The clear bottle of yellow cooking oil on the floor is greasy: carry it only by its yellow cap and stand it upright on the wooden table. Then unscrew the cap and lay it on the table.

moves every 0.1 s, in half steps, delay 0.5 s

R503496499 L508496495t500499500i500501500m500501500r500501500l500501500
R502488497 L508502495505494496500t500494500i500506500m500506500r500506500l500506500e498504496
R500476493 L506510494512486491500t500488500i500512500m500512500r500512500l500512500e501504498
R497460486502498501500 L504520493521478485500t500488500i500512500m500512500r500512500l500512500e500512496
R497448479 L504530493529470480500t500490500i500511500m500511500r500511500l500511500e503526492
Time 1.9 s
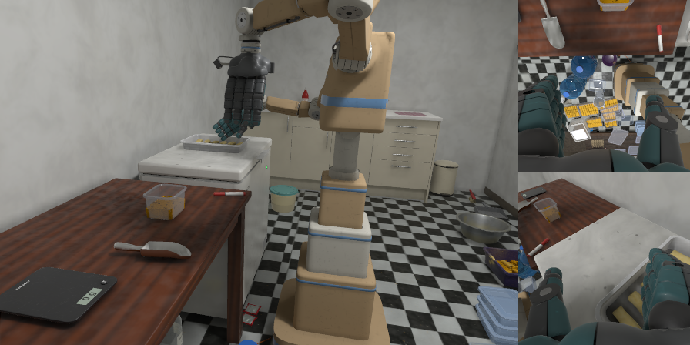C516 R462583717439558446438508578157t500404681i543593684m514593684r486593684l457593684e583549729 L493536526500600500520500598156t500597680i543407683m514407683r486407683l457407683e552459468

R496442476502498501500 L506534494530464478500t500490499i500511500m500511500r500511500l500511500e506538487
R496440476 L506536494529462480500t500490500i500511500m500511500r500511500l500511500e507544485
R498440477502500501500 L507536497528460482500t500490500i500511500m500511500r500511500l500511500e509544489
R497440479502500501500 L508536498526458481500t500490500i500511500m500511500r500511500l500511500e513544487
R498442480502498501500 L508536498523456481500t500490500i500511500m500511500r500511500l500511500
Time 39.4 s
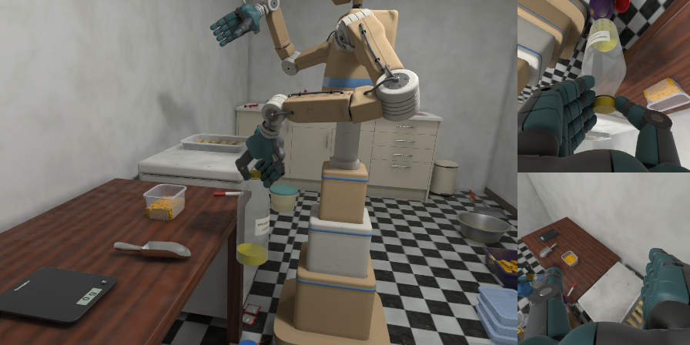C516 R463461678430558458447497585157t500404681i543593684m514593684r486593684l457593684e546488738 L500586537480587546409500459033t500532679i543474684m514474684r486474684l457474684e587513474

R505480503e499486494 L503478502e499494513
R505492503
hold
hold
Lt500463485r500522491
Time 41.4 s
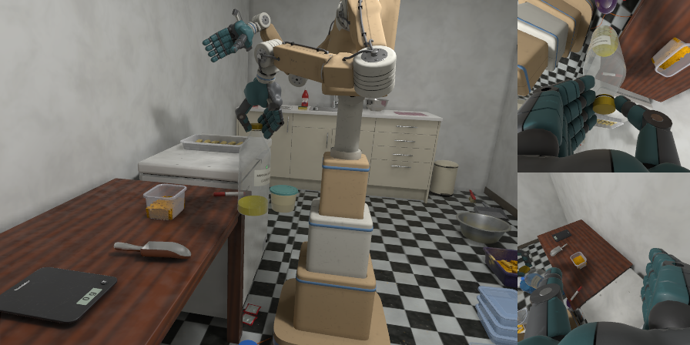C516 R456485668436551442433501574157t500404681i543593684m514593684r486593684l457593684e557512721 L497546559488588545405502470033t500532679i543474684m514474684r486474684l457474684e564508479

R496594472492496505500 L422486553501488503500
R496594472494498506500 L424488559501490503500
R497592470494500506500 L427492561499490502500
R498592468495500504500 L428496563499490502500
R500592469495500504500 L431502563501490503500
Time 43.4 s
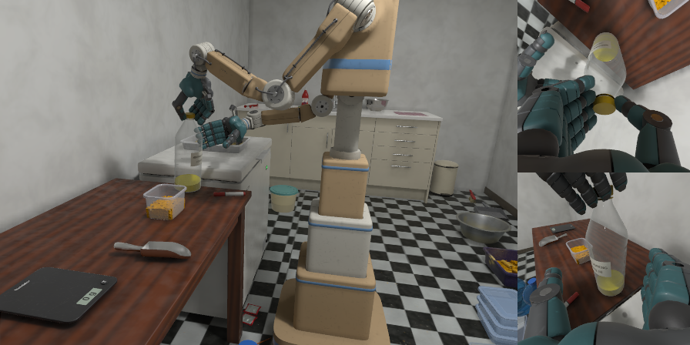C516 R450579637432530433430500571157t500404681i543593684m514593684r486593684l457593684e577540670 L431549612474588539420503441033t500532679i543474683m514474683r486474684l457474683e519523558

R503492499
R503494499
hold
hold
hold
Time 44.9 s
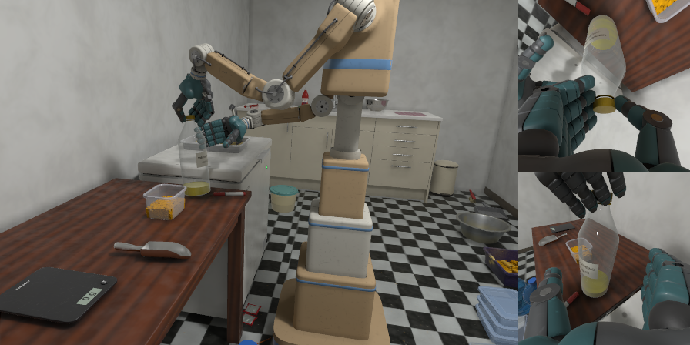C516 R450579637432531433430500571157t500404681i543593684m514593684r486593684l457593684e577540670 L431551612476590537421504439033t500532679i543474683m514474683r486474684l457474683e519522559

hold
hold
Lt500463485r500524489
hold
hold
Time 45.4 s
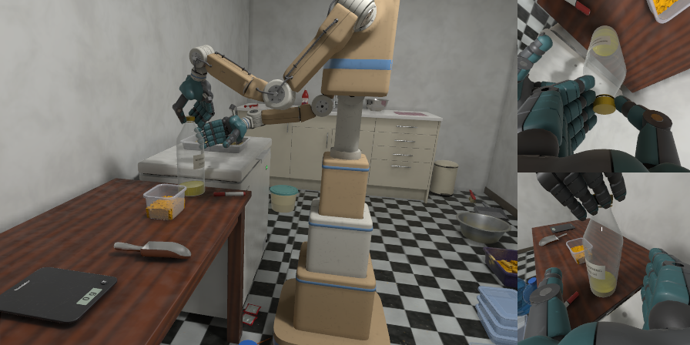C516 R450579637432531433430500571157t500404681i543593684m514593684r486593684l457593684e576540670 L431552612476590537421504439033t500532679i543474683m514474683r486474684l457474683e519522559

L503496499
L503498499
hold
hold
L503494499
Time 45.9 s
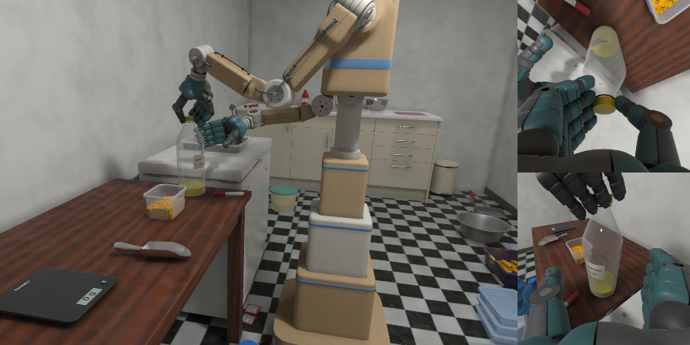C516 R450579637432531433430500571157t500404681i543593684m514593684r486593684l457593684e577540670 L431552612476590537421504439033t500532679i543474683m514474683r486474683l457474683e519522559

hold
hold
hold
R501496498 Lt500465486i500517494m500516494r500520492l500516494
R489502484499500502500t500506500i500494500m500494500r500494500l500494500 L504498500t500482495i500508498m500508498r500511496l500508498
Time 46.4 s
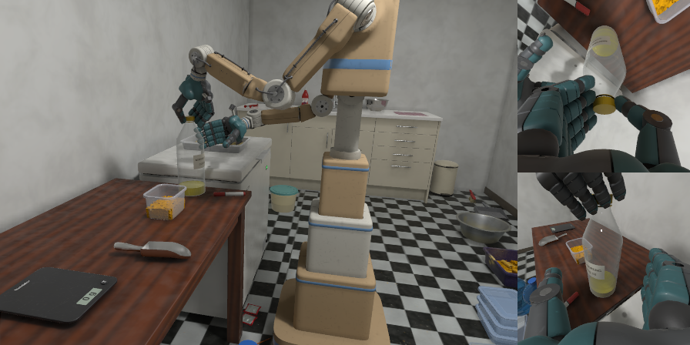C516 R450579637432531433430500571157t500404681i543593684m514593684r486593684l457593684e576540670 L431552612476590537421504439033t500532679i543474683m514474683r486474683l457474683e519522559

R475510468497500505500t500511500i500489500m500489500r500489500l500489500 L504500500498500499500t500501500i500499500m500499500r500499500l500499500
R462518451493500507500t500511500i500489500m500489500r500489500l500489500 L503500499497500498500
R453520443493500507500t500510499i500489500m500489500r500489500l500489500 L501500498497500498500t500501500i500498500m500498500r500498500l500498500
R450516443497502505500t500509499i500489500m500489500r500489500l500489500 L501500498497500498500t500501500i500498500m500498500r500498500l500498500
R453510447498502503500t500510499i500489499m500489499r500489499l500489499 L503500499t500502500i500497500m500497500r500497500l500497500
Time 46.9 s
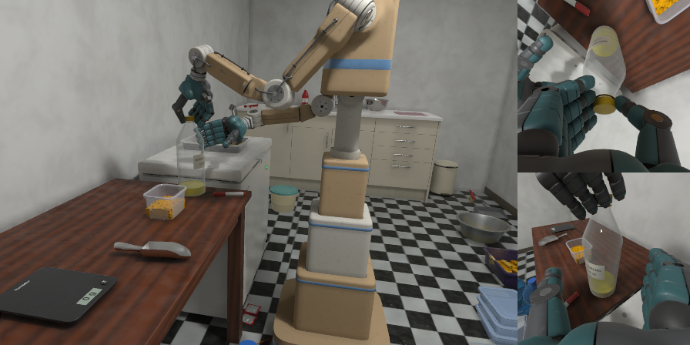C516 R449579636432531433430500571157t500404681i543593684m514593684r486593684l457593684e575539669 L431552612476590537421504439033t500533679i543474683m514474683r486474683l457474683e519522559

R460506454t500510499i500490499m500490499r500490499l500490499 L504498500497500498500t500510500i500490500m500490500r500488500l500490500
R467502463t500510500i500489500m500489500r500489500l500489500 L504496500497502498500t500517500i500485500m500485500r500481499l500485500
R477500472t500511500i500488500m500488500r500488500l500488500 L502494504494514499500i500485500m500485500r500478499l500485500
R486496482t500511500i500488500m500499500r500488500l500488500 L501494503488528497500t500509501r500485499
R496496491t500499500i500501500m500501500r500501500l500501500 L498494503480540497500r500495500
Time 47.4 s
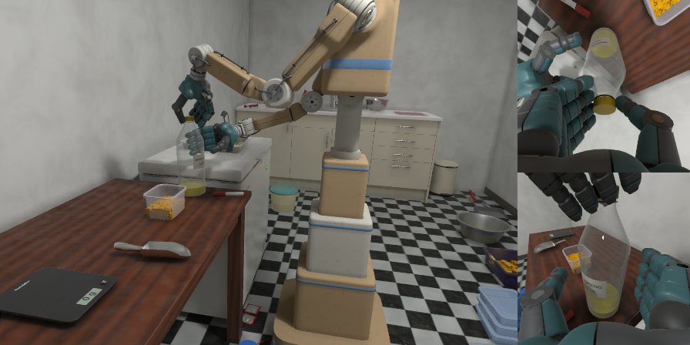C516 R437584622431522431430500571131t500419681i543575684m514575684r486575684l457575684e557532665 L430552612477591535421503439039t500535680i543471684m514471684r486471684l457471684e518522561

Rt500516501i500495500m500495500r500495500l500495500 L496494507474550496500t500501500r500499500
Rt500534499i500487500m500487500r500488500l500488500 L496494510473554495500
R508492503t500547495i500481500m500480500r500480500l500480500 L498492511473554495500
Ri500480500 L501492510473556498500
Rt500545493i500476499m500476499r500476499l500476499 L504492509475554499500
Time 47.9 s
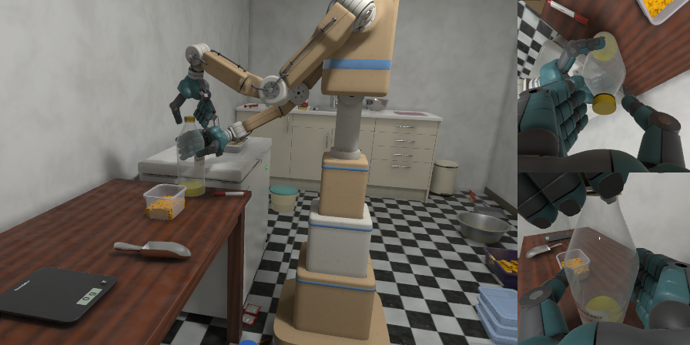C516 R428585614430522432430500571108t500429680i543563683m514563683r486563683l457563683e544524663 L430552612484594530412501452071t500550680i543453684m514453684r486453684l457453684e512516563

Rm500476498r500476498l500476498 L506494506479544499500
L505494503485534502500
L504496500492518502500
hold
hold
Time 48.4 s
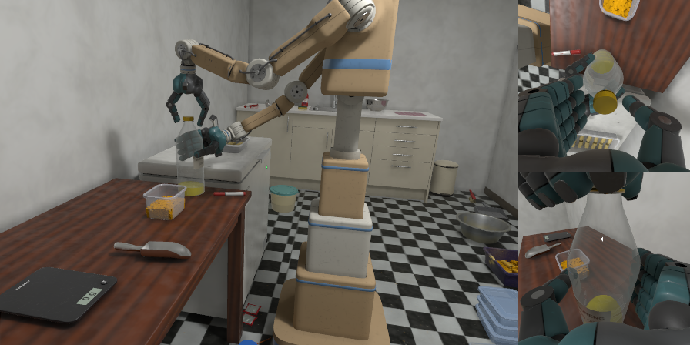C516 R428586614430522432430500571099t500437680i543561684m514561684r486561684l457561684e545524663 L429552614499600510400499503072t500550680i543453684m514453684r486453684l457453684e503502574

hold
hold
hold
hold
hold
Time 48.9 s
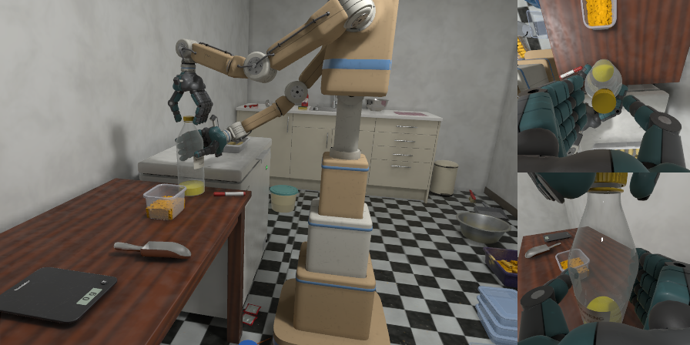C516 R428586614430522432430500571096t500437680i543559683m514559683r486559683l457559683e545525663 L429551614500600500403500524071t500550680i543453684m514453684r486453684l457453684e503500577

hold
hold
hold
hold
hold
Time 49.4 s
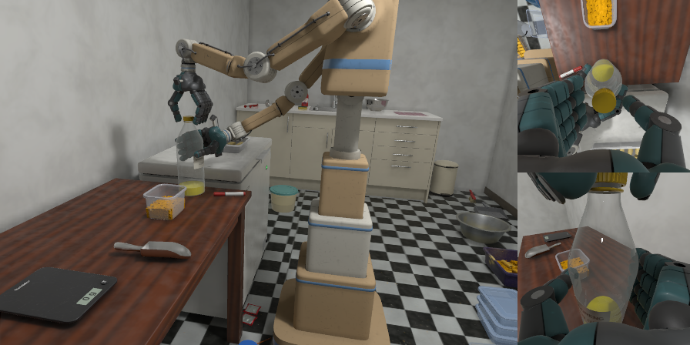C516 R428586614430522432430500571096t500437680i543559683m514559683r486559683l457559683e545524663 L429551614500600500403500524071t500550680i543453684m514453684r486453684l457453684e503500577

L503494495t500494500i500506500m500506500r500506500l500506500
L503494492t500489500i500511500m500511500r500511500l500511500
L503494492t500488500i500512500m500512500r500512500l500512500
L504494493t500488500i500512500m500512500r500512500l500512500
Lt500488500i500513500m500513500r500513500l500513500
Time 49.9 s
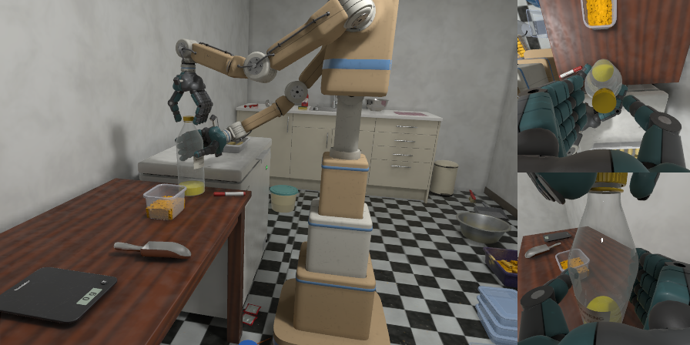C516 R428586614430522432430500571096t500437680i543559683m514559683r486559683l457559683e545524663 L429551614500600500403500524071t500550680i543453684m514453684r486453684l457453684e503500577

Lt500488500i500512500m500512500r500512500l500512500
Lt500489500i500506500m500506500r500506500l500506500
Lt500499500i500501500m500501500r500501500l500501500
Lt500485495i500506498m500506498r500506498l500506498
L504496498t500470487i500513495m500513495r500513495l500513495
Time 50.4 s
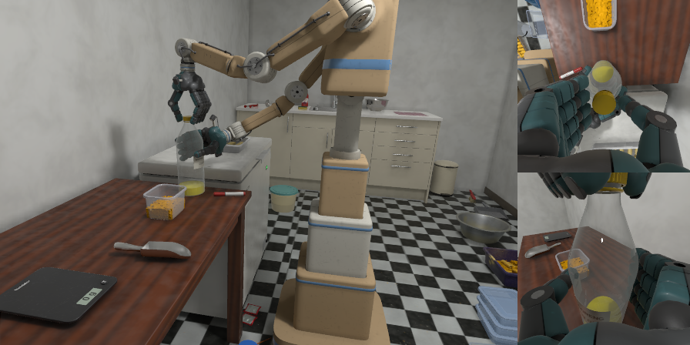C516 R428586614430522432430500571096t500437680i543559683m514559683r486559683l457559683e545524663 L429551613500600500403500523047t500539680i543466684m514466684r486466684l457466684e503500576

Lt500461482i500517494m500518494r500518494l500517494
L504494500t500462482i500517494m500518494r500518494l500517494
L504492500499500502500t500461482i500519494m500519494r500519494l500519494
hold
hold
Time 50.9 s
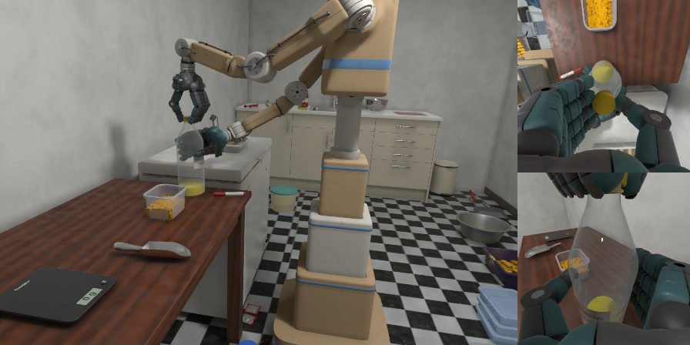C516 R428586614430522432430500571096t500437680i543559683m514559683r486559683l457559683e545524663 L429551613500600500403500524034t500533680i543473684m514473684r486473684l457473684e503500576

hold
L504494500499490502500
L504496500499480502500
L504496500502474501500
L503496499502468501500
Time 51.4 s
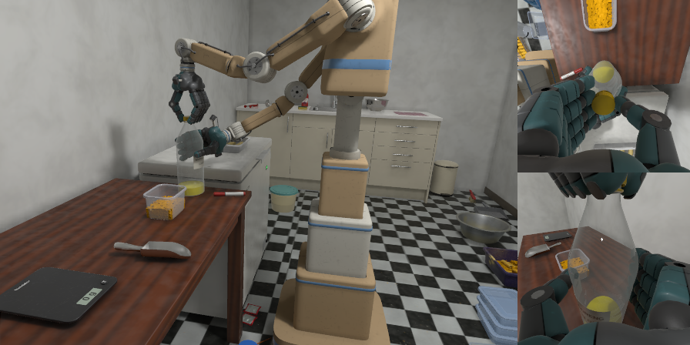C516 R428586614431522432430499571096t500437680i543559683m514559683r486559683l457559683e545524663 L429551613500600500403500524032t500531680i543474684m514474684r486474684l457474684e502500577

L503496499501460503500
L503496499501456503500
L504496500501450503500
L506496499501444503500
L506496499501436503500
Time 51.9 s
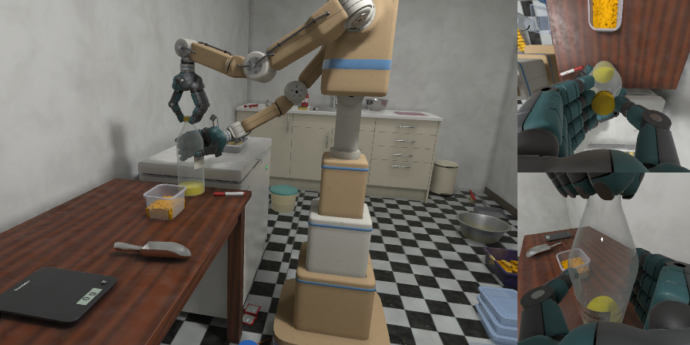C516 R429586614432522430429499570096t500437680i543559683m514559683r486559683l457559683e544524664 L429551613501600500401501511032t500531680i543473684m514473684r486473684l457474684e502499577

L503496499499434502500
L503496499499444502500
L504494500501458503500
R507490500 L504496500500476504500
hold
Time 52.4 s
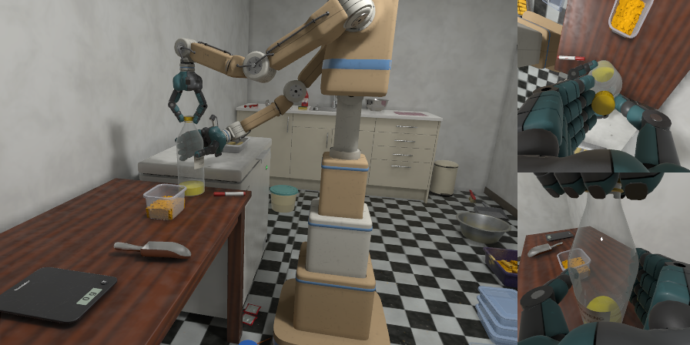C516 R429586614431522431429500570096t500437680i543559683m514559683r486559683l457559683e544524664 L429551613501600500405501468032t500531680i543474684m514474684r486474684l457474684e502500576

L506496499499500502500
hold
L503496499499496502500
L503496499498476503500
L503496499498452503500
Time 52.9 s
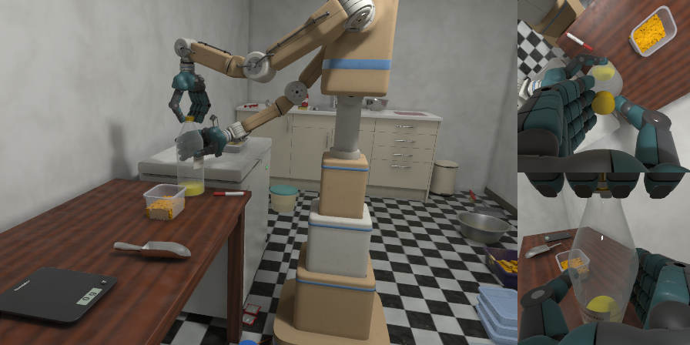C516 R428586614430522432430500571096t500438680i543559683m514559683r486559683l457559683e545525663 L429551613500600500425500434032t500531680i543474684m514474684r486474684l457474684e503500576

L504496500499426502500
L504496500499406502500
L503494499499398502500
L504494500499398502500
L504496500499398502500
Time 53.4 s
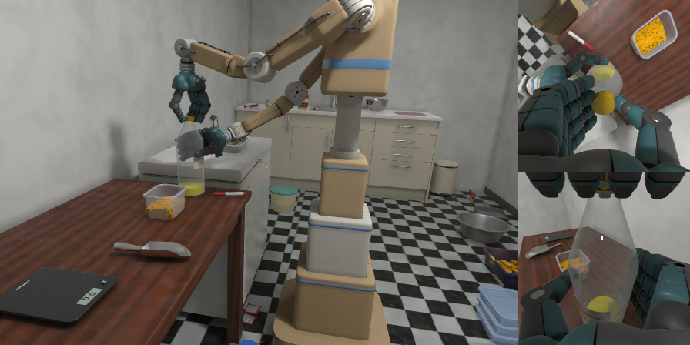C516 R428586614430522432430500571096t500438680i543559683m514559683r486559683l457559683e545525663 L429551613500600500434500425032t500531680i543474684m514474684r486474684l457474684e502500576

L504496500499400502500
L504496500499398502500
L504494500499398502500
L504494500500398500500
L503494499500400500500
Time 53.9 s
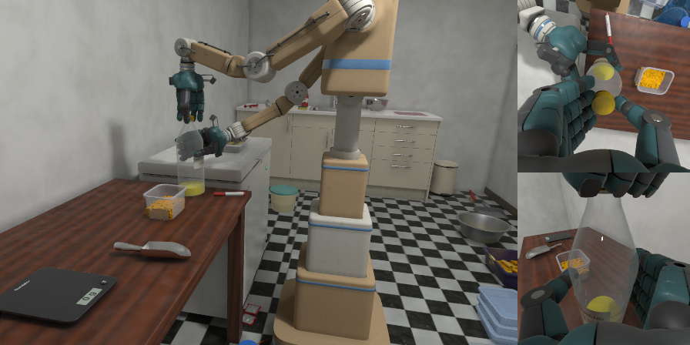C516 R428586614431522431430501571096t500438680i543559683m514559683r486559683l457559683e545525663 L428551613500600500519500402032t500531680i543474684m514474684r486474684l457474684e502500576

L503494499499400502500m500520493r500520493
L504494500499398502500
L504494500502400501500
L504494500501400503500
L504494498499398502500
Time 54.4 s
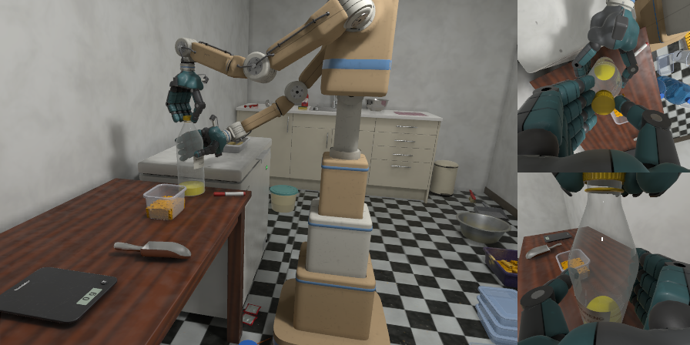C516 R428586614431522432430501571096t500438680i543559683m514559683r486559683l457559683e545525663 L428551613500600500592500461032t500531679i543474684m514474684r486474684l457474684e502500577

L504494500500398500500
L504494500502400501500
L504494500501400503500
L506494499499398502500
L506494499500400500500
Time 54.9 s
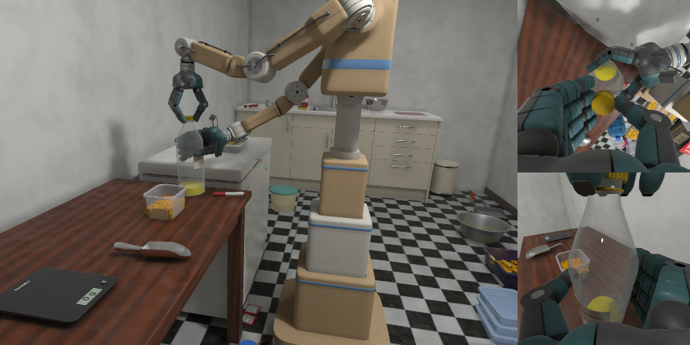C516 R428586614431522432430501571096t500438680i543559683m514559683r486559683l457559683e545525663 L428550613500600499584501555032t500531679i543474684m514473684r486473684l457474684e502500577

L504496500500400500500
L504498500502402501500
L504496500502416501500
L506496499500436500500
L506496499500466500500
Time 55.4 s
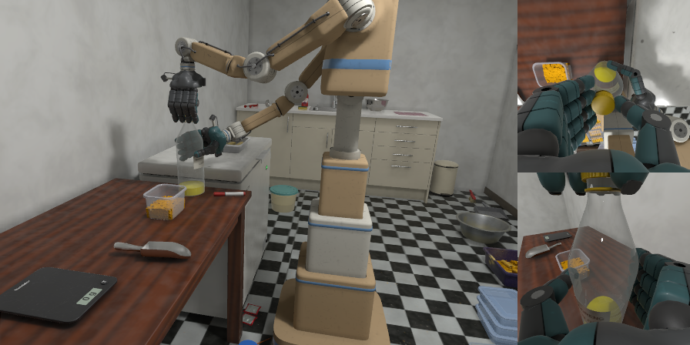C516 R428586614431522432430500571096t500438680i543559683m514559683r486559683l457559683e545525663 L428550613500600499501501600032t500531679i543474684m514473684r486473684l457474684e502500577

L506496499500490500500
hold
hold
hold
hold
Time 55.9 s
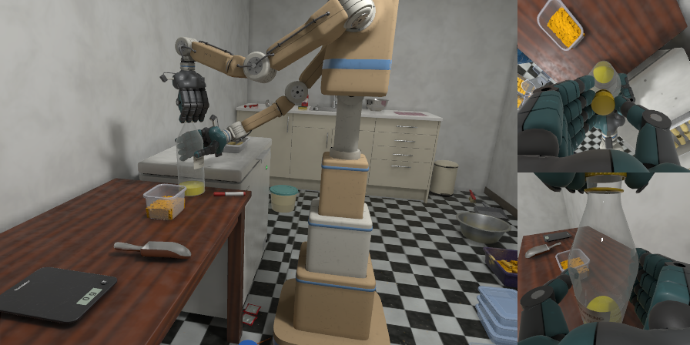C516 R428586614430522432430500571096t500438680i543559683m514559683r486559683l457559683e545525663 L429550613500600500431500573032t500531679i543474684m514473684r486473684l457474684e503500577

L507498500
hold
hold
hold
L504494500
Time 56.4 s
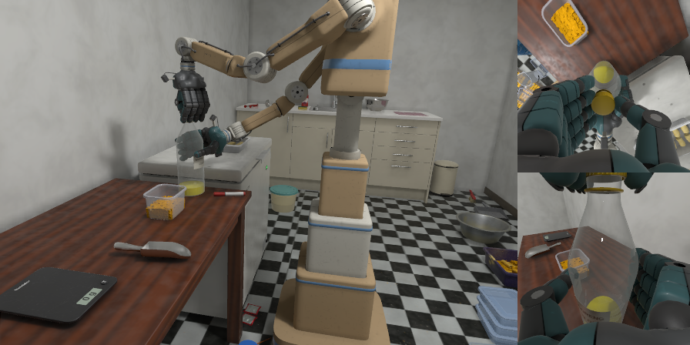C516 R428586614430522432430500571096t500437680i543559683m514559683r486559683l457559683e545525663 L429550613500600500430500572032t500531679i543474684m514473684r486473684l457474684e502500577

L504488500t500463483
L506484499
L504484500
L504486500
L504484500
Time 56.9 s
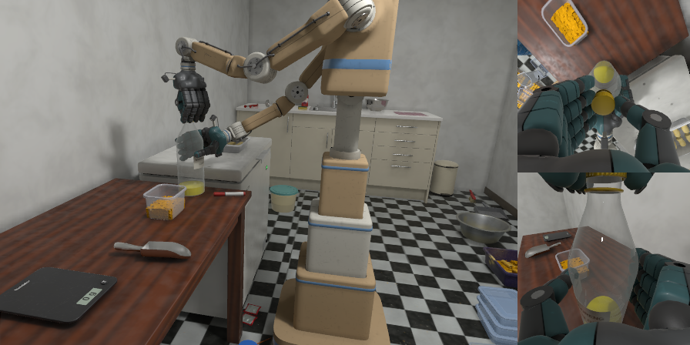C516 R429586614430522432430499571096t500437680i543559683m514559683r486559683l457559683e545525663 L429550613500600500430500572032t500531679i543474684m514473684r486473684l457474684e503500577

L504484498
L503484499
L504488500
hold
hold
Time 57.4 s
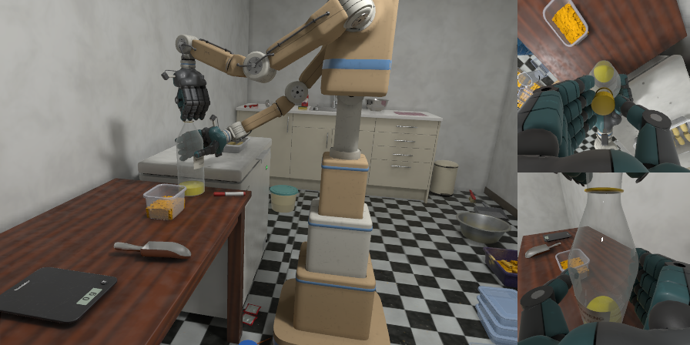C516 R428586614430522432430500571096t500438680i543559683m514559683r486559683l457559683e545525663 L429547613500600500430500572032t500531679i543474684m514473684r486473684l457474684e502500577

Rt500533497i500485499m500485499r500485499l500485499 L506486499502504508500
Rt500511500i500495500m500495500r500495500l500495500 L506474499502506515500
Rt500499500i500501500m500501500r500501500l500501500 L507470500503508518500
R509490501t500499500i500501500m500501500r500501500l500501500 L507474497504508517500
Rt500499500i500501500m500501500r500501500l500501500 L508482476503504514500
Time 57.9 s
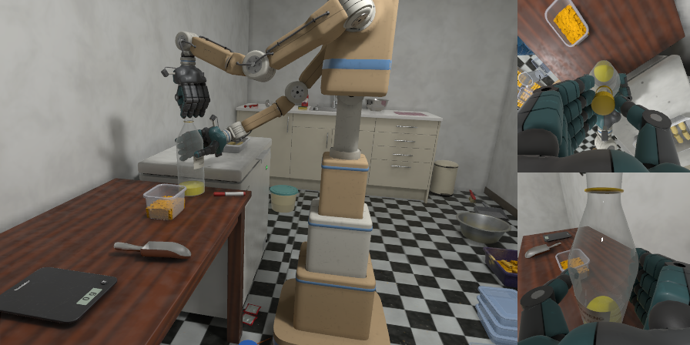C516 R428586614430522432430500571096t500438680i543559683m514559683r486559683l457559683e545525663 L429545613500600500430500572032t500531679i543474684m514473684r486473684l457474684e502499577

Rt500499500i500502500m500502500r500502500l500502500 L506490452505498510500
Rt500497500i500505500m500505500r500505500l500505500 L507492424506496513500
Rt500491500i500510500m500511500r500511500l500511500 L513496407505494515500
Rt500484500i500514500m500518500r500517500l500515500 L523514406502494513500
Rt500477500i500516500m500518500r500517500l500517500 L529534415500492507500
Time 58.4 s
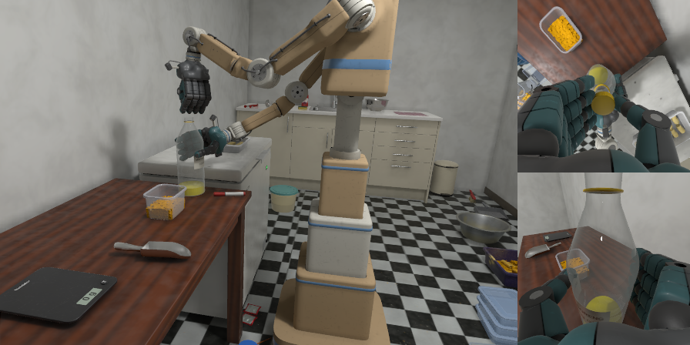C516 R429586614430522432430500571102t500434680i543561683m514561683r486561683l457561683e545525663 L429539612486599503436488576032t500531679i543474684m514474684r486474684l457474684e508508574

Rt500482500i500517500m500517500r500517500l500513500 L531556435501492503500
R509492505t500486501i500512501m500512501r500512501l500516500 L529574452499494497500
R519486519501500498500 L531586465499494494500
R532480532502500497500t500494500i500507500m500507500r500507500 L530588474500494493500
R546474547505500496500 L532588482500496493500
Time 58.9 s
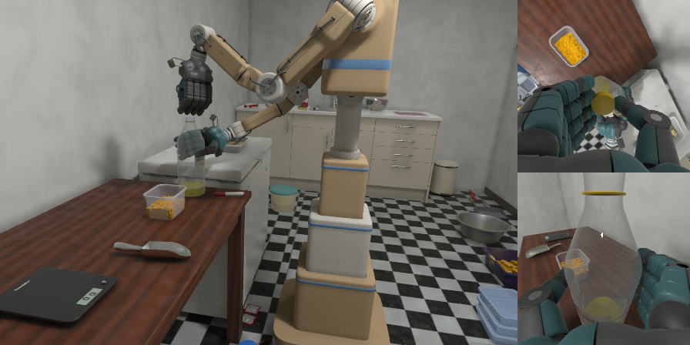C516 R429586614430522432430500571132t500420680i543577684m514577684r486577684l457577684e545525663 L433542587473596506434477571032t500531679i543474684m514473684r486473684l457474684e517521556

R552470556506500494500 L532590487500496493500t500463484m500521492r500521492
R555470560506500494500 L531592491501496491500
R554472557506498494500 L529590495501496491500
R553476559506498494500 L527592498499496490500
R553478559503498495500 L528592501499496490500
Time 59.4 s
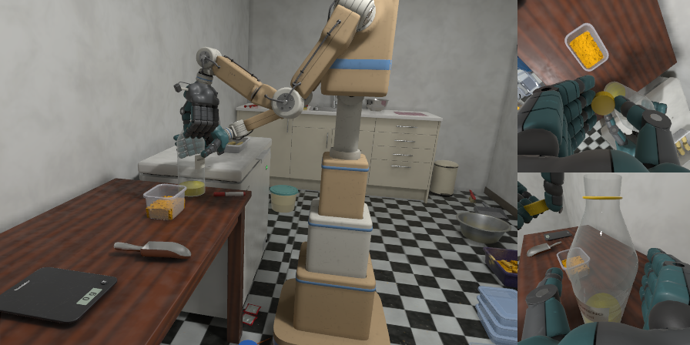C516 R433584618431525432430500571157t500405680i543592684m514592684r486592684l457592684e557532664 L440563578477597505429479568032t500531679i543474684m514473684r486473684l457474684e530531549

R553478559503498495500 L528590503498496492500
R551478558505498496500 L530590505496496491500
R543482548505500496500 L531588510496498488500
R533486537502500497500 L528584515496498488500
R517492518 L523574516496500491500
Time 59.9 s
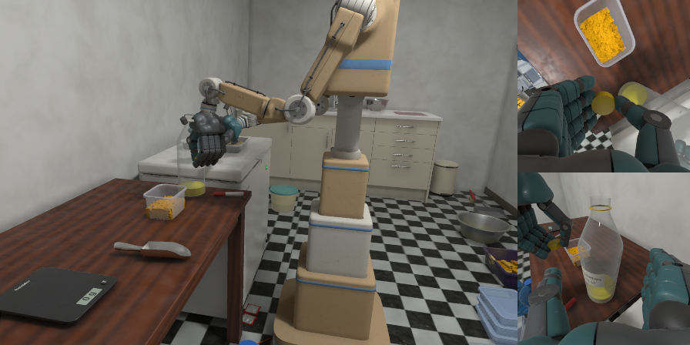C516 R447578635433535435430500572157t500403680i543594684m514594684r486594684l457594684e576540669 L448590576486599505425486565032t500531679i543474684m514474684r486474684l457474684e537534550

R504496505500498500500 L520560517497500493500
L516542512498500496500
L511524509
L509508505500502500500
hold
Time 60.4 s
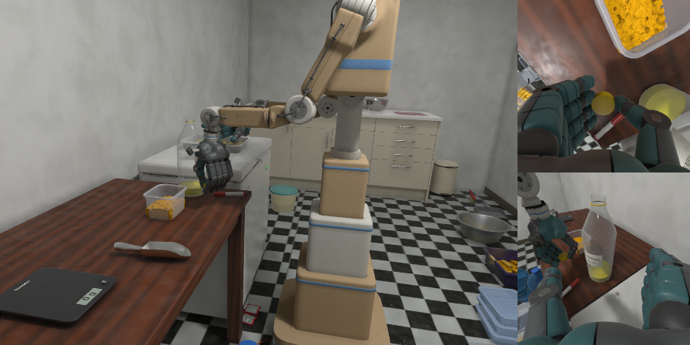C516 R459574648434540436430500572157t500403680i543594684m514594684r486594684l457594684e585541676 L456616578497600501423497563032t500531679i543474684m514474684r486474684l457474684e535533556

L503496499
R503496499
hold
L503500499
L503504499
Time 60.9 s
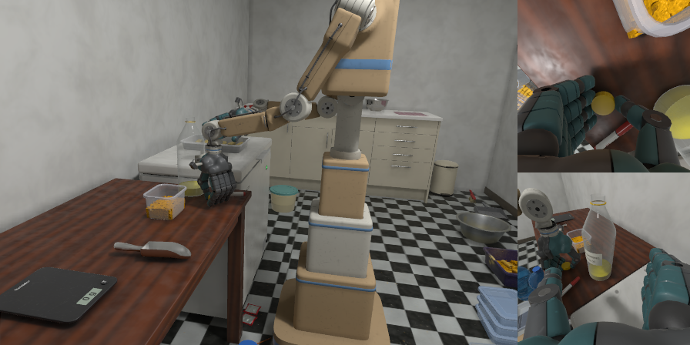C516 R459574649435540436430500571157t500403680i543594684m514594684r486594684l457594684e585541676 L458625581500600500423500564032t500531679i543474684m514474684r486474684l457474684e534532558

L503506499
L501506498
L501506498
L503496499
hold
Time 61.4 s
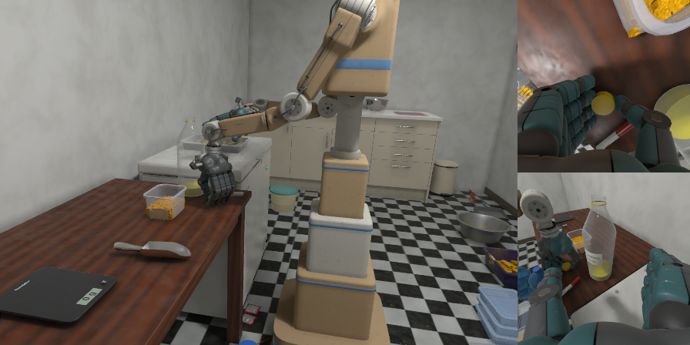C516 R459574649435540436430500571157t500403680i543594684m514594684r486594684l457594684e585541676 L458626581500600500423500564032t500531679i543474684m514474684r486474684l457474684e533532559

hold
hold
hold
hold
Lt500472489i500514495m500516494r500516494l500514495
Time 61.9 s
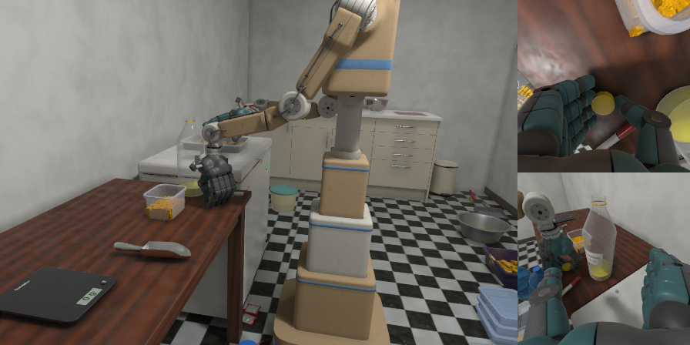C516 R459574649435540436430500571157t500403680i543594684m514594684r486594684l457594684e585541676 L458627581500600500423500564032t500531679i543474684m514474684r486474684l457474684e533532559

L503494499t500490497i500505498m500506498r500506498l500505498
L503492499t500501500i500499500m500499500r500499500l500499500
Lt500501500
L502494501t500501500i500498500m500498500r500498500l500498500
L502490501t500501500i500498500m500498500r500498500l500498500
L503468499t500505500i500493500m500493500r500493500l500493500
L504444498501500503500t500513500i500488499m500486499r500486499l500488499
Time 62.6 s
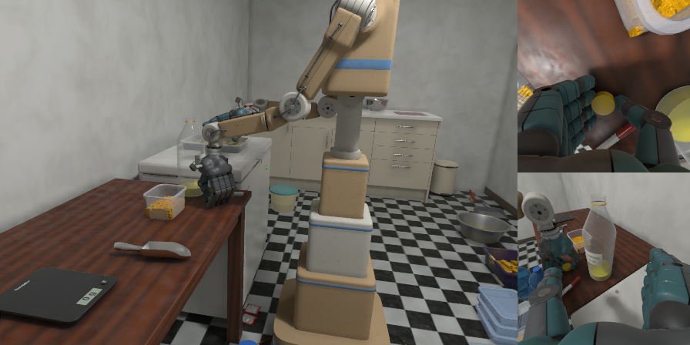C516 R459574649435540436430500571157t500403680i543594684m514594684r486594684l457594684e585541676 L458627581500600500423500564033t500532679i543473684m514473684r486473684l457473684e533532559

L509424494502500508500t500518500i500484499m500482499r500482499l500484499
L516412489504500517500t500520501i500483500m500482500r500482500l500483500
L522414483506500525500i500486500m500486500r500486500l500486500
L524420480507500530500t500509500i500492500m500492500r500492500l500492500
L527424479509500531500
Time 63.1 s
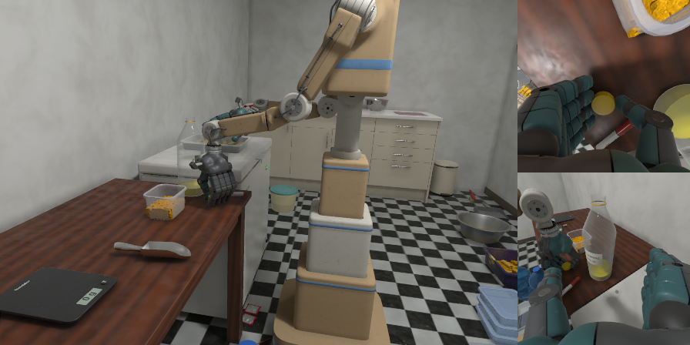C516 R459574649435540436430500571157t500403680i543594684m514594684r486594684l457594684e585541676 L458622581499600500423500564043t500536680i543468684m514468684r486468684l457468684e536534558

L524426480509500531500
L520436482508500526500t500501500
L516450486506500520500
L509472494503500511500
L504490498
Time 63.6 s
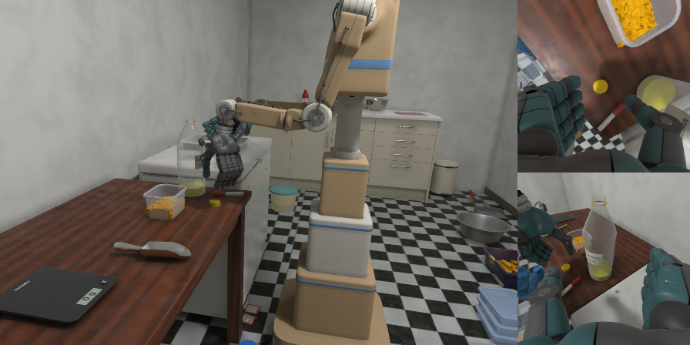C516 R459574649435540436430500571157t500403680i543594684m514594684r486594684l457594684e585541676 L462600577478597505425480563082t500555680i543447683m514447683r486447683l457447683e560541554

hold
hold
hold
hold
L502498501
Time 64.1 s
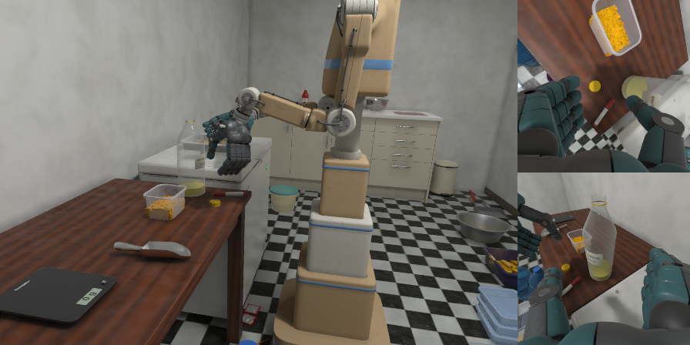C516 R459574648435540436430500571157t500403680i543594684m514594684r486594684l457594684e584541677 L466587573461591510431463562084t500557680i543447683m514447683r486447683l457447683e572543552

hold
hold
hold
hold
L503498499
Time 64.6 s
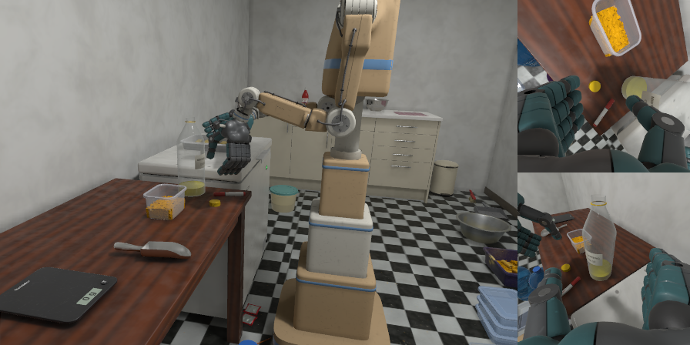C516 R459574648435540436430500571157t500403680i543594684m514594684r486594684l457594684e585541676 L466587573461592510430464562084t500557680i543447683m514447683r486447683l457447683e571543552

hold
hold
hold
hold
hold
